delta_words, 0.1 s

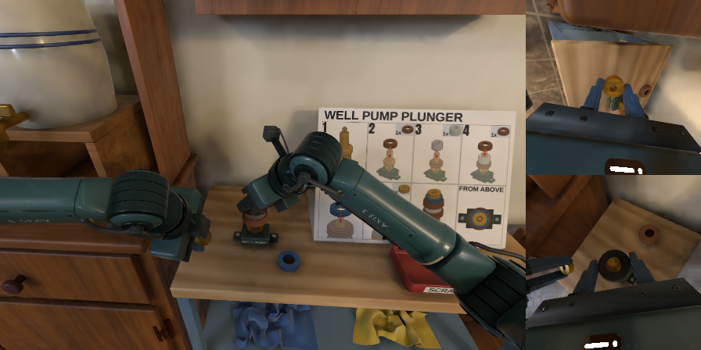R -17 327 410, -44 75 50, 75 0 66, 54. L -123 369 348, 13 85 51, 16 -53 83, 35. Base. Camera 441, 0 54 84, 100 0 0

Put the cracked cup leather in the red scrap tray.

R up 3 close 10 L right 0 close 35 B500500500
